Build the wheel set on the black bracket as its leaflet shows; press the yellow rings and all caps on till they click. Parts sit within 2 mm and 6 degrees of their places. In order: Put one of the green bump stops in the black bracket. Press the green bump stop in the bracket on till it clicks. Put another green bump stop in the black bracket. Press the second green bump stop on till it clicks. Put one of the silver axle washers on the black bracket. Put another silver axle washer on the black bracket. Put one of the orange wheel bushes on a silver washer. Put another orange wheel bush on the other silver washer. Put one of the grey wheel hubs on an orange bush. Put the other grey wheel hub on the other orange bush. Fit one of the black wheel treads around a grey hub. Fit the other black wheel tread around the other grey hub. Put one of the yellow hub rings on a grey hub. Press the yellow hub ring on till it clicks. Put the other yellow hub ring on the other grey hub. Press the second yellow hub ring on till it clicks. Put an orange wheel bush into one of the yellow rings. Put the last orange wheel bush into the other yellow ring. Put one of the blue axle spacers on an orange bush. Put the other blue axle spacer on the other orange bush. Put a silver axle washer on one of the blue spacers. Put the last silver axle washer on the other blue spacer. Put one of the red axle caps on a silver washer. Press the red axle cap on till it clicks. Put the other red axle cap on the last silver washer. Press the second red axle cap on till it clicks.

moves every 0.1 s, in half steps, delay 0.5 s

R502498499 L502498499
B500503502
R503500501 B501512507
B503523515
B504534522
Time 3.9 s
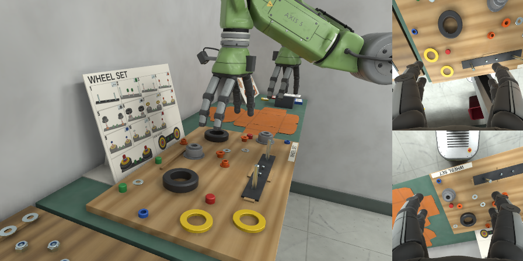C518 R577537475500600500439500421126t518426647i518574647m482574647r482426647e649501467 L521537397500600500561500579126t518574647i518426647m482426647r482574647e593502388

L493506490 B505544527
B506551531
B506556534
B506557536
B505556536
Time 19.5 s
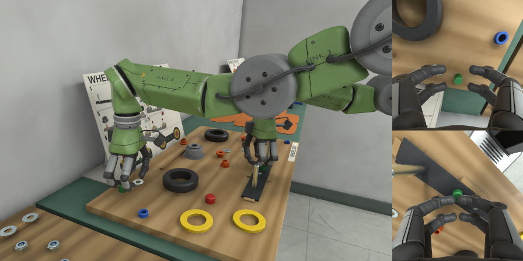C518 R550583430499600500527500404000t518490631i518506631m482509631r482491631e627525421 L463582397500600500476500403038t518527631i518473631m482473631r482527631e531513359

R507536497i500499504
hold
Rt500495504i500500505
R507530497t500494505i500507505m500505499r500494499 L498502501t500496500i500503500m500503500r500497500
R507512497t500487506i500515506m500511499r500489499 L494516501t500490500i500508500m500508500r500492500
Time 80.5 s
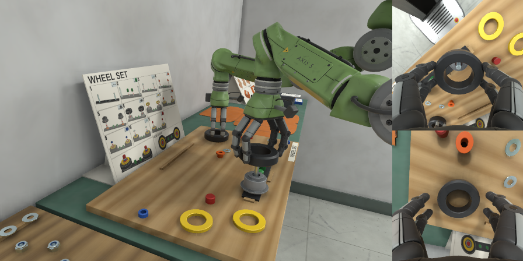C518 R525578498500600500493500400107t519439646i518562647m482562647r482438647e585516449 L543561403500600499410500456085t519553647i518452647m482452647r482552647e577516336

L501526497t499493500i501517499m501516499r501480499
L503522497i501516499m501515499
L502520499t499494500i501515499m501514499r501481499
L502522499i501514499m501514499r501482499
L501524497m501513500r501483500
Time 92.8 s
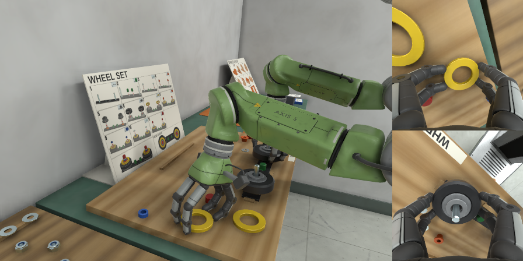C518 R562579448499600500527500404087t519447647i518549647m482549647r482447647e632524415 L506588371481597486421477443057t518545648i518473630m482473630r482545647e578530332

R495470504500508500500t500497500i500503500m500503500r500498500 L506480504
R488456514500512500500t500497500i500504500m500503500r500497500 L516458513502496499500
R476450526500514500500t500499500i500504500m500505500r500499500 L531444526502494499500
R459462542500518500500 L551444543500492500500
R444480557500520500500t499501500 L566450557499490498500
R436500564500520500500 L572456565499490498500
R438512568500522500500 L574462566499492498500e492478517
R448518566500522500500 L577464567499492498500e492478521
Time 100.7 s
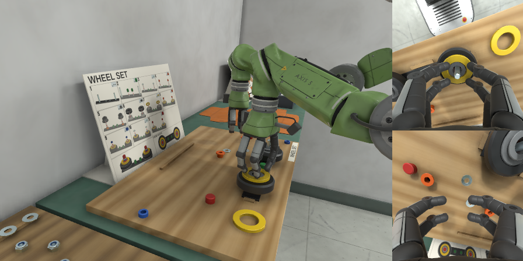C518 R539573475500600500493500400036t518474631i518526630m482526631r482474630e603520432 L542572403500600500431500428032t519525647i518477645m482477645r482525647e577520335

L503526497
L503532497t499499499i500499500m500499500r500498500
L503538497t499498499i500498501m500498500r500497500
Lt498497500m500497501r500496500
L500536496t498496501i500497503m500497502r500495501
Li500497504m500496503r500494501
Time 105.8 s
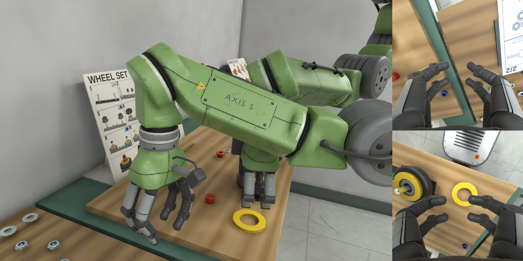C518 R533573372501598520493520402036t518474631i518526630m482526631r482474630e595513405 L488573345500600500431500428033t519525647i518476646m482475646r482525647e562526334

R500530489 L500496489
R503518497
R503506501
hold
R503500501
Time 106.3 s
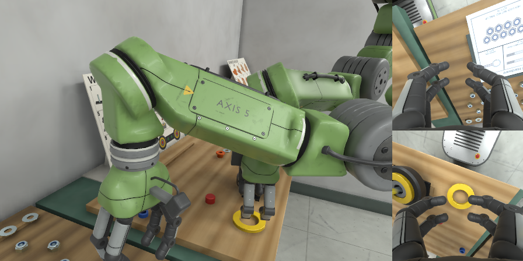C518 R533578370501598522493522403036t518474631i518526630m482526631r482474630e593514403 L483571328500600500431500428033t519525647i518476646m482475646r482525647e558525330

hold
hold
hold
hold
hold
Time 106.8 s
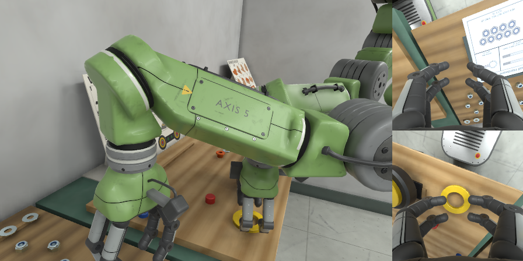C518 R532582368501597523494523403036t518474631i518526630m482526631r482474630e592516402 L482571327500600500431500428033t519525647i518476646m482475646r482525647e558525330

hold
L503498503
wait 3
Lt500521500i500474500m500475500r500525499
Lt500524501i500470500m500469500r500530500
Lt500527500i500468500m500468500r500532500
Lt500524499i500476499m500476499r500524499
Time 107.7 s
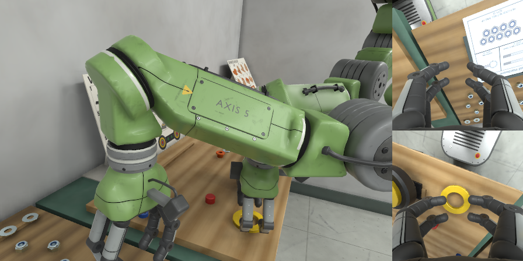C518 R533583368501597522494522403036t518474631i518526630m482526631r482474630e593516402 L482571327500600500431500428033t519525647i518476646m482475646r482525647e558525330

Lt500522499i500479499m500480499r500520499
Lt500518499i500488500m500489500r500511500
Li500491500m500491500r500509500
Li500496500m500496500
hold
Lt500501500
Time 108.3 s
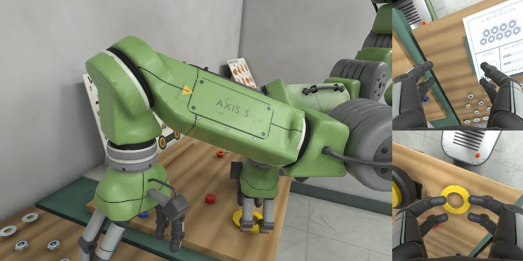C518 R533583368501597522494522403036t518474631i518526630m482526631r482474630e593516402 L482571327500600500431500428098t519556648i518442647m482441647r482559647e558525330

Rt500480511r500503505
Rr500495506
Rt500483508r500494505
Rt500492504r500491505
Rt500495502r500492505
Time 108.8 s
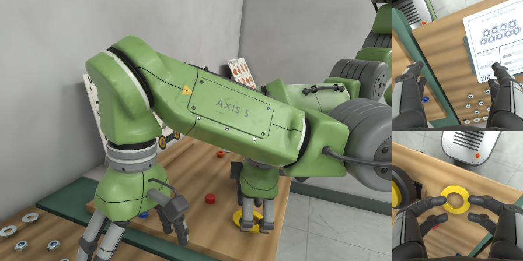C518 R533583368501597522494522403036t518474631i518526630m482526631r482474630e593516402 L482571327500600500431500428126t519574647i518426647m482426647r482574647e558525330

Rr500493504
Rt500499501r500492504
Rr500492504
Rt500499501r500492503
Rt500497501r500492503
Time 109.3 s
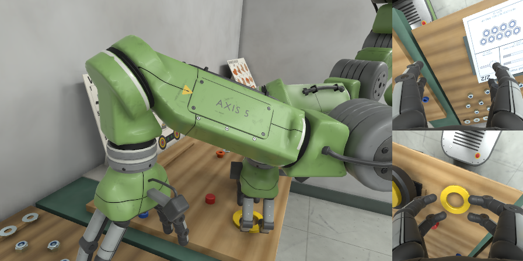C518 R533583368501597522494522403057t518453642i518526630m482526631r482469637e593516402 L482571327500600500431500428126t519575646i518426647m482426647r482574647e558525330

Rt500496501r500492502
Rt500495501r500492502
Rt500496501
R502506499t500501500
R504518498t500501500
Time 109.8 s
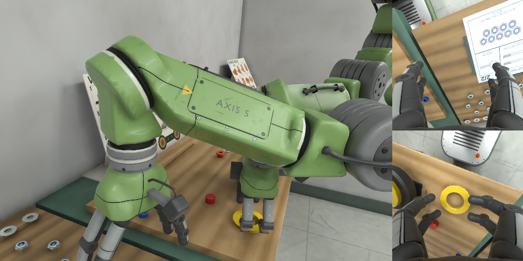C518 R533583368501597522494522403060t518450645i518526630m482526631r482455644e593516402 L482571327500600500431500428126t519575646i518426647m482426647r482574647e558525330

R504526498t501500500
R504526498t500497500
R503520501
Rt500497500
hold
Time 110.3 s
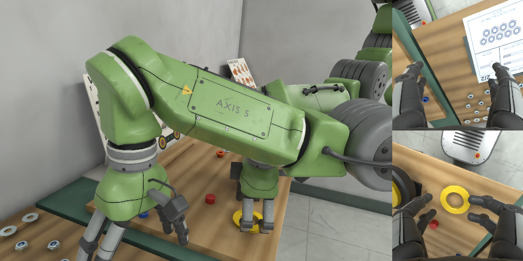C518 R532583368501597522494522403065t518445646i518526630m482526631r482446647e592516401 L482571327500600500431500428126t519575646i518426647m482426647r482574647e558525330

hold
Rt500507501r500508501
Rt500513502
Rt500513502r500509501
Rt500511501r500509501
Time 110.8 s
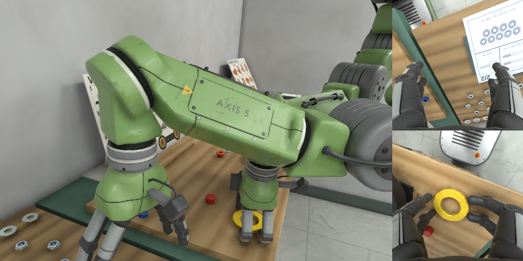C518 R533588367501598522494522403066t518443646i518525630m482525630r482446647e592518401 L483571327500600500431500428126t519575646i518426647m482426647r482574647e558525330

Rt500513500r500506500
Rr500504500
Rr500502500
hold
hold
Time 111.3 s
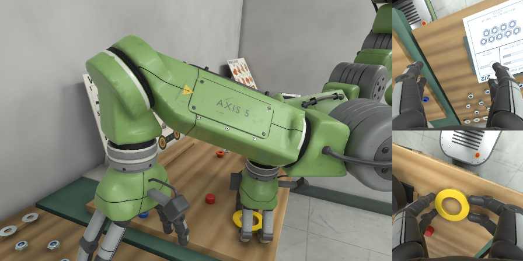C518 R533588368501597522494523403059t519451648i518526630m482526630r482450647e592518401 L483571327500600500431500428126t519575646i518426647m482426647r482574647e558525330

Rr500502500 L503496501t499494500i500505500m500506500r500495500
Rr500504500 Lt499488500i500511500m500511500r500489500
Rr500505500 Lt500488500i500511500m500511500r500489500
R504502498r500506500 Lt500490500i500511500m500511500r500490499
R504490498 Lt500494500i500511500m500511500r500490499
R504474500t500509500 Lt500495500i500511500m500511500r500490500
R506448508 Lt500495500i500511500m500511500r500489500
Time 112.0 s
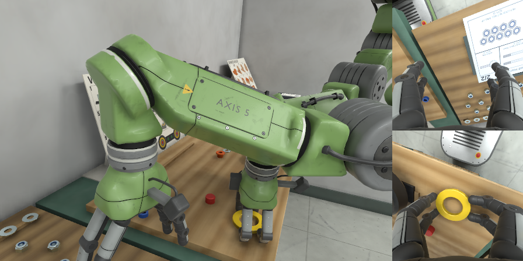C518 R533588368501597523494523403056t519453648i518526630m482526630r482453647e592517401 L483571327500600500431500428121t518568647i518432647m482432647r482568648e558525330

R509428520 L503496503t500494500i500511499m500511498r500488499
R521426548 L506498513t500493500i500511495m500511494r500489496
R530434574 L508500525t500492499i500512489m500512488r500488489
R536448593 L510500533t500491498i500512485m500512486r500487485
R539464601 L510500539t500491494i500511488m500511489r500489488
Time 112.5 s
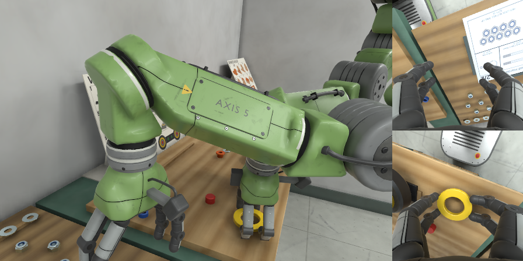C518 R533584368501597523494523403055t519457648i518528631m482529631r482456647e592517401 L482571327500600500431500428094t518557647i518447647m482448647r482553647e558525330

R541476604e561504550 L512500549t500491492i500508494m500504495r500492494e504498505
R541482606e562508543 L516500556t500490488i500503498m500503498r500497498
R542484608 L518502562t500489490i500503500m500503500r500497500
R542484608 L517500565t500491493r500498500
R541484606 L517500565t500495500i500506498m500505498r500494498
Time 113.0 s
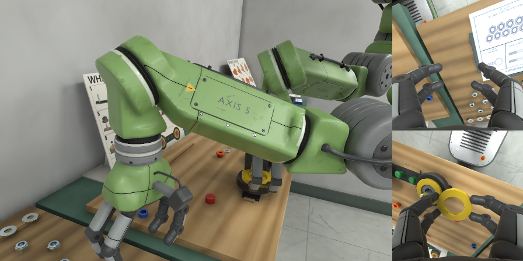C518 R539568385500598522494522403055t519458648i518529631m482529631r482456647e602512411 L484571332500600500431500428062t518544645i518467634m482467634r482533634e559525331

R541484606 L517500565t500492499i500519491m500519491r500481491
R541484606 L518502566t500500499i500499500m500500501r500501500
R541488604 L518502566t500500498m500495502
R539498601 L517500565m500490504
R536510589 L517500565
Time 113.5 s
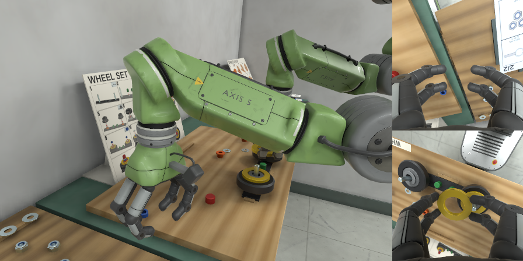C518 R551562416501598521494521402055t519458648i518529631m482529631r482456647e624513423 L488571350500600499431499428038t518528632i518474630m482474630r482526631e562524335

R526522561 L517502565
R514528533 L517500565
R506520513 L515500565
L517500565
R502500499 L517500565
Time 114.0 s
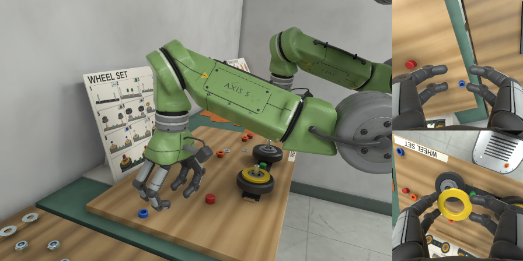C518 R561561442501598521494521402055t519458648i518529631m482529631r482456647e635515420 L492572368500600499431499428037t518526631i518474630m482474630r482526630e562523338

R502500499 L517500565
L517502565
L517500565
L518500566
L517500565
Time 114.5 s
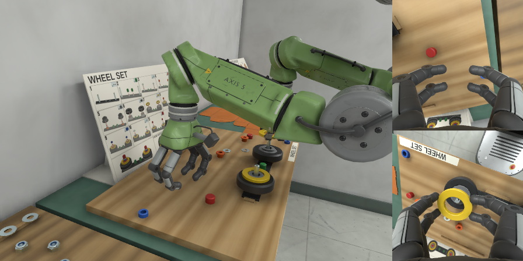C518 R562565447501598522494522403055t519458648i518529631m482529631r482456647e636517418 L496572384500600499431499428037t518527631i518473630m482474630r482527630e560522343

L517500565
L518500562
L517500560
L516500556
L512498547
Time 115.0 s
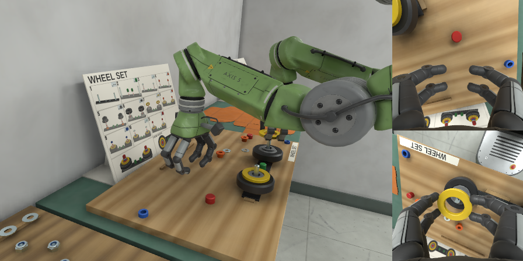C518 R562565447501597522494522403055t519458648i518529631m482529631r482456647e636517418 L500573402500600499431499428037t518527631i518473630m482473630r482527630e557520350

L510498537
L508498529
L508500523
hold
L502498504
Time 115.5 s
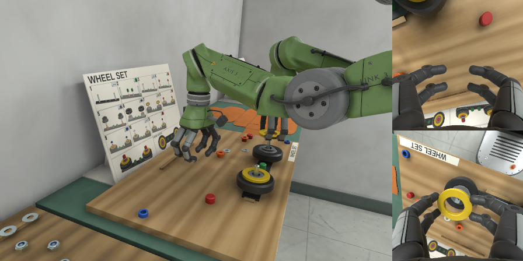C518 R562565447501597522494522403055t519458648i518529631m482529631r482456647e636517418 L504573420500600499431499428037t518527631i518473630m482473630r482527630e554517361

hold
hold
hold
hold
R501498497 L500500496
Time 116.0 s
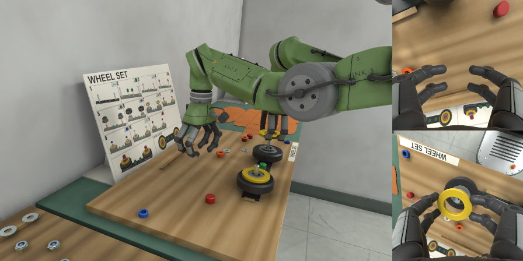C518 R562565447501597522494522403055t519458648i518529631m482529631r482456647e636517418 L506573425500600500431500428037t518527631i518473630m482473630r482527630e553516365

L499500494
hold
R501500497
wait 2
R501516497
R501536497
R501542497
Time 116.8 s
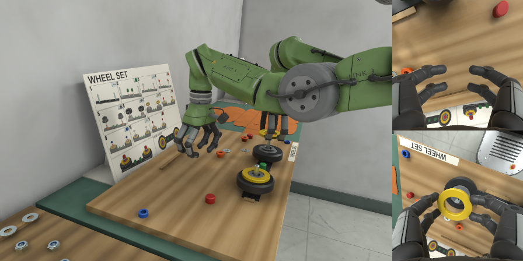C518 R562565447501597522494522403055t519458648i518529631m482529631r482456647e636517418 L505573425500600500431500428037t518527631i518473630m482473630r482527630e553516364

R501540497
R501532497
R501522497e500522500 Le500498500
R501512497
R502506499
R502502499
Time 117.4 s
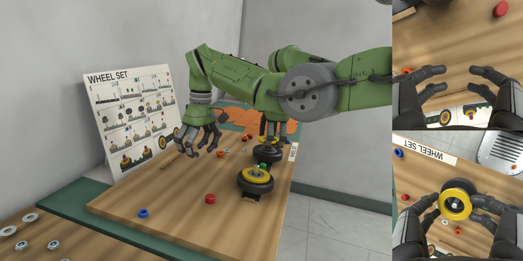C518 R562572447501597522494522403055t519458648i518529631m482529631r482456647e637520418 L505573425500600500431500428037t518527631i518473630m482473630r482527630e553516364

hold
hold
Rt499493498r500491499
Rt499494498
Rt499494498r500491500
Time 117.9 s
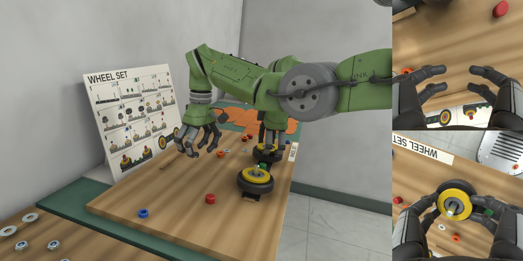C518 R562577447501597522494522403055t519458648i518528631m482529631r482456647e637523418 L505573425500600500431500428037t518527631i518473630m482473630r482527630e553515364

Rt500493498
Rt500494499r500499501
hold
hold
Rt501499501r500501500
hold
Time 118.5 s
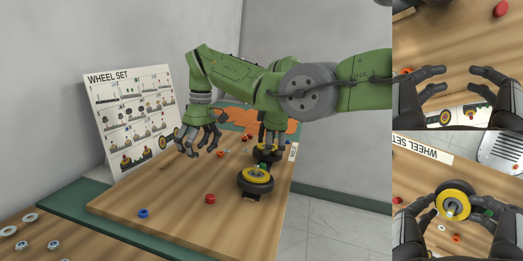C518 R562577447501597522494522403060t518451646i518527631m482527631r482447647e637523418 L505573425500600500431500428037t518527631i518473630m482473630r482527630e553516364

hold
R500496496t500499500
R501494493
R502486499498500501500
R502480506494500501500r500500499
R503476507485500500500
R501478508477500501500
R502486510475500502500
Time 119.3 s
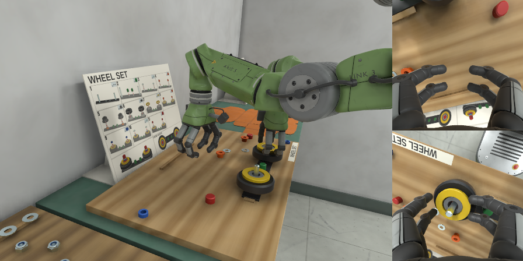C518 R562577446501597522494522403066t519445646i518526631m482526631r482448648e637523418 L505573425500600500431500428037t518527631i518473630m482473630r482527630e553516364

R501492508477500501500
R502496504486500502500
hold
hold
hold
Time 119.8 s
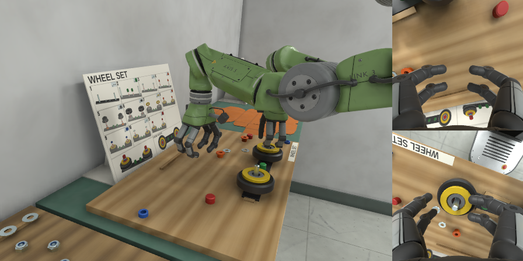C518 R562572448500600507493507400066t519444646i518526631m482526631r482448647e633521416 L505573425500600500431500428037t518527631i518473630m482473630r482527630e553516364

Rt500518500i500490504m500490504r500519500
Rt500531500r500524500
Ri500490504m500490504r500523500
Ri500494504m500494504r500514499
Ri500498505m500498505
Ri500501505m500501505
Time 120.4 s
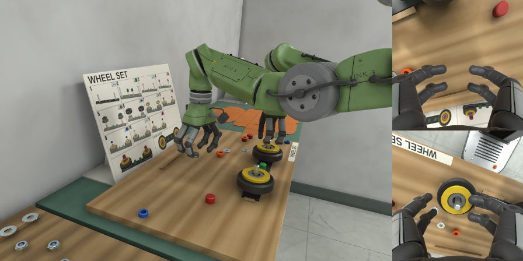C518 R562571448499600500493500400065t519445646i518526631m482526631r482448647e632520415 L505573425500600500431500428037t518527631i518473630m482473630r482527630e553516364

Ri500504505m500504505
Ri500505505m500505505
Ri500506505m500506505
Ri500505504m500505504
hold
